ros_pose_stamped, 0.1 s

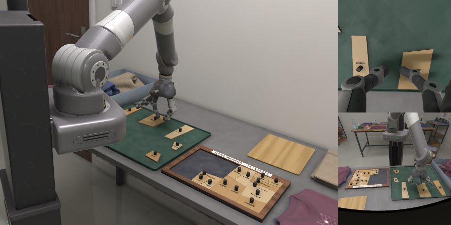R 551 387 66, -1 2 -100, -38 93 2, 21, tips 0 -24 176, 30 125 157, 0 21 178, -30 125 157. Base. Camera -195 -849 713, 49 77 -40, 86 -51 8
pose: {position: {x: 0.5506, y: 0.3874, z: 0.0661}, orientation: {x: 0.193, y: -0.981, z: -0.009, w: 0.004}}
gripper: {position: 0.0213}
thumb: {thumb_x: 0.0000, thumb_y: -0.0236, thumb_z: 0.1761}
index: {index_x: 0.0303, index_y: 0.1248, index_z: 0.1569}
middle: {middle_x: 0.0000, middle_y: 0.0209, middle_z: 0.1781}
ring: {ring_x: -0.0303, ring_y: 0.1246, ring_z: 0.1568}
base: {forward: 0.0000, left: 0.0000, turn_left: 0.000}

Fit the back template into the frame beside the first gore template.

pose: {position: {x: 0.5563, y: 0.4328, z: 0.0629}, orientation: {x: 0.194, y: -0.981, z: -0.011, w: 0.002}}
gripper: {position: 0.0211}
thumb: {thumb_x: 0.0000, thumb_y: -0.0235, thumb_z: 0.1762}
index: {index_x: 0.0303, index_y: 0.1251, index_z: 0.1571}
middle: {middle_x: 0.0000, middle_y: 0.0211, middle_z: 0.1781}
ring: {ring_x: -0.0303, ring_y: 0.1243, ring_z: 0.1574}
